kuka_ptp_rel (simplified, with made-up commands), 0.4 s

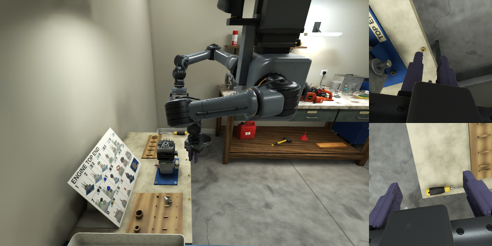R joints 120 71 -123 119 -71 16 48, 400 -325 301, -1 26 -97, 100 0 -1, 94. L joints 83 6 -116 108 -66 -15 70, 310 1 106, 0 0 -100, -86 51 0, 24. Torso joints 721. Base. Camera 354 832 772, 1 -89 -46, -100 -1 0

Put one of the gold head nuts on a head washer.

L: PTP_REL {A1 -8.32, A2 0.55, A3 -0.08, A4 -10.53, A5 2.36, A6 -3.58, A7 14.51}
